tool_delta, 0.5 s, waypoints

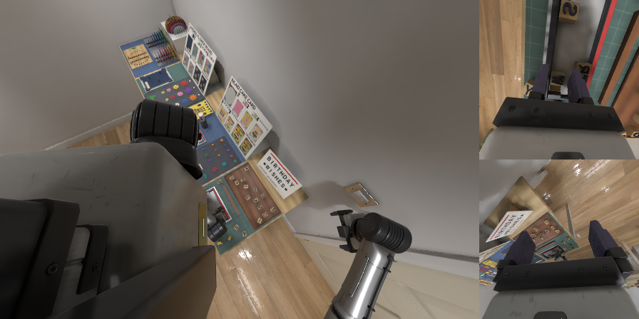R 356 607 -18, 0 100 0, 9 0 -100, 94. L -137 908 40, -22 91 36, 86 0 51, 35. Base. Head 85 68. Camera 1775, 0 93 38, 100 0 0

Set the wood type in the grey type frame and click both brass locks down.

R500500500 L549621512500450502496 B500500500
